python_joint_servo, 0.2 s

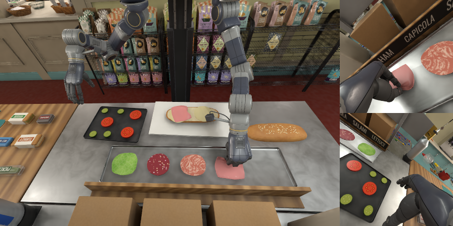R joints 95 52 -62 111 57 -88 1, 399 -434 156, 0 0 -100, 100 -9 0, 96, tips 15 -12 123, 21 106 124, 4 106 125, -13 107 122, -28 104 102. L joints 22 47 -43 64 19 -65 19, 659 191 20, -1 0 -100, -100 -1 1, 0, tips 15 -36 125, 17 -51 126, 6 -45 63, -10 -41 57, -22 -41 52. Torso joints 536. Base. Camera 941 6 617, -67 -7 -74, -5 100 -5
right.servo_j([1.658, 0.901, -1.075, 1.940, 0.993, -1.533, 0.010])
right.gripper.move(0.096)
right.move_thumb(0.015, -0.012, 0.123)
right.move_index(0.021, 0.106, 0.124)
right.move_middle(0.004, 0.106, 0.125)
right.move_ring(-0.013, 0.107, 0.122)
right.move_little(-0.028, 0.104, 0.102)
left.servo_j([0.381, 0.813, -0.753, 1.113, 0.333, -1.133, 0.328])
left.gripper.move(0.000)
left.move_thumb(0.015, -0.036, 0.125)
left.move_index(0.017, -0.051, 0.126)
left.move_middle(0.006, -0.045, 0.063)
left.move_ring(-0.010, -0.041, 0.057)
left.move_little(-0.022, -0.041, 0.052)
torso.move(0.536)
base.move(0.000, 0.000, 0.000)

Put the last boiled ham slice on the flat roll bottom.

right.servo_j([1.659, 0.901, -1.074, 1.941, 0.994, -1.533, 0.010])
left.servo_j([0.380, 0.831, -0.745, 1.134, 0.340, -1.172, 0.327])
left.move_thumb(0.016, -0.050, 0.120)
left.move_index(0.019, -0.039, 0.121)
left.move_little(-0.022, -0.042, 0.051)
